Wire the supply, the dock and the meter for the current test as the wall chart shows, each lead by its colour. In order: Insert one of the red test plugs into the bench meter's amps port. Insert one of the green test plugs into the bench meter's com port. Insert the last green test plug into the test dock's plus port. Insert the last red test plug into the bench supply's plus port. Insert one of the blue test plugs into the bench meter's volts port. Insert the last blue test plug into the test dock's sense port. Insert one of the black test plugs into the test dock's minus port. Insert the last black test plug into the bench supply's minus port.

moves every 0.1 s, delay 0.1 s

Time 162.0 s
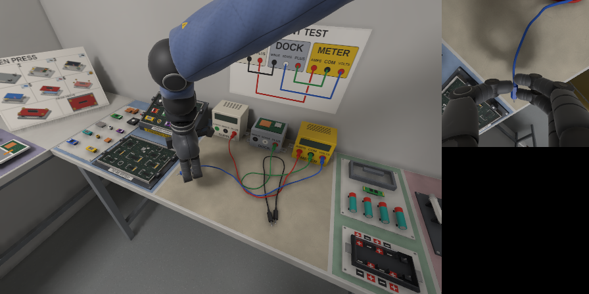C540 R480611360495599512524513404002t500485658i515506661m485512661e579471320

R531488511517533516500i500490494m500490494
R531494511514533517500t500512494m500489494
R530498512509532516500t500512493
R530500513504532515500i500489494m500488494e536514495
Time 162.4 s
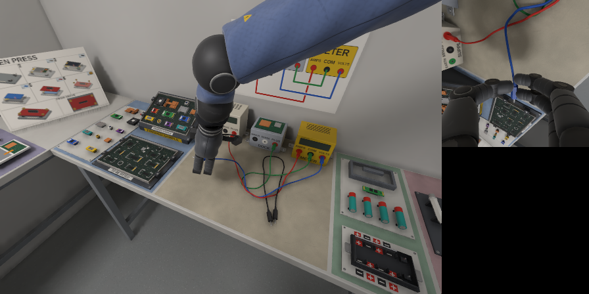C540 R494606366485591539470533410001t500485659i515506661m485512661e600475316

R529500514501532514500t500513492i500488493m500488493e531512495
R529499514499531513500e528511494
R530500513497531513500t500514491i500488492m500487492e526512494
R530500513495531512500e523511495
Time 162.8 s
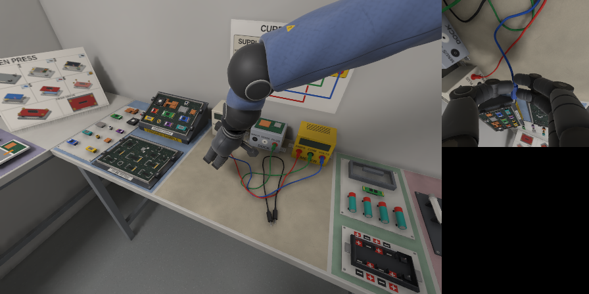C540 R507606372486588546426522436001t500485659i515506661m485512661e613479313

R529499514493532510500e517509497
R528498515490533507500t500515491i500487492m500486492e507506500
R527500515486533505500e498504503
R527503516483534501500t500516490i500486491m500485491
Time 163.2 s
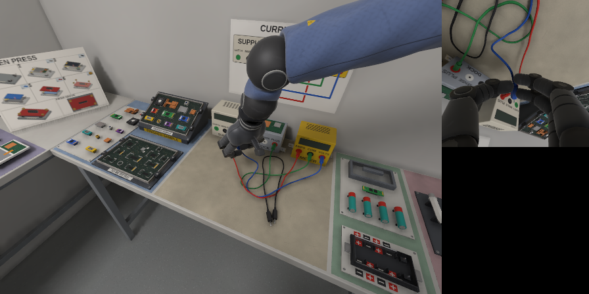C540 R519606378493591541404506471001t500485659i515506661m485512661e617481312

R527506516481535497500
R525511515482534494500t500517489i500485491m500484491
R523516514485531492500e460505522
R518517510489524492500t500518488i500485490m500483490e457498517
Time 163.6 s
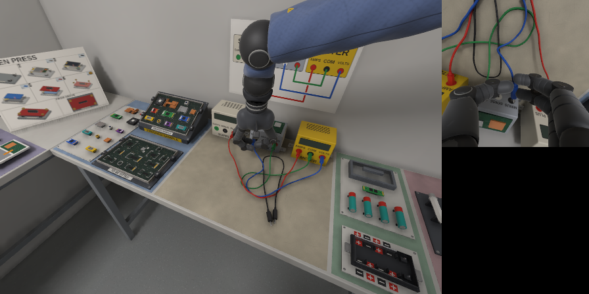C540 R533611384512599512404508527000t500485659i515505661m485512661e605485320

R511514507492516493500e466501514
R506510505495509496500t500519487i500484489m500483490
R503506504498503498500t500518488i500485490
Rt500517489i500486491m500485491
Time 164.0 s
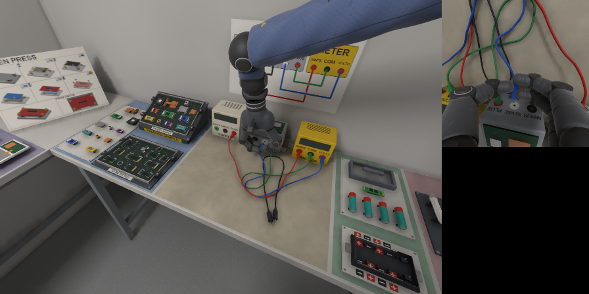C540 R539617387520598497413519545000t500485659i515505661m485511661e596486324

hold
hold
R499499500
hold
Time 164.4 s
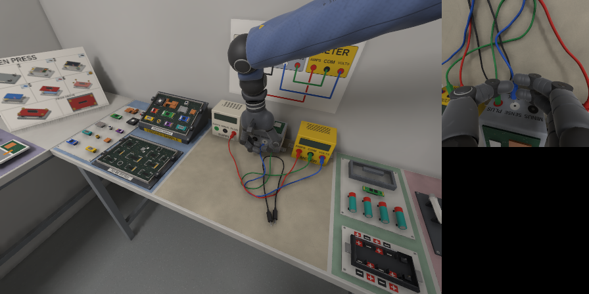C540 R539617388520598498413519545000t500485659i515505661m485511661e595486324

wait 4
R498499499
hold
hold
hold
R499499500
R499499502499499500500
